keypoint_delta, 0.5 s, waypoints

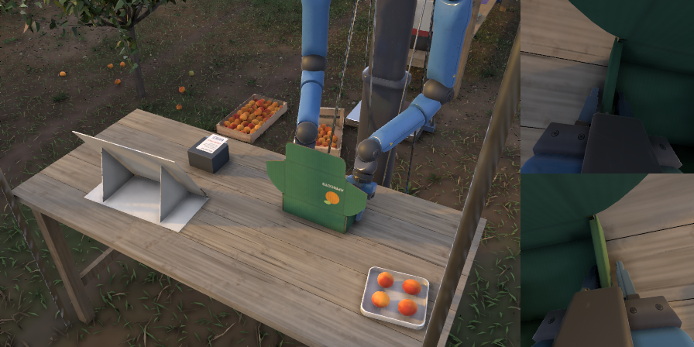R 82 1093 1294, -21 92 -34, -85 0 53, 32. L 273 1093 1180, -21 92 -34, -85 0 53, 32. Base. Camera 1120, -2 61 79, 100 3 0

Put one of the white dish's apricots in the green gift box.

R508444512498500499498499499 L512421514478499513521499487 B500500500
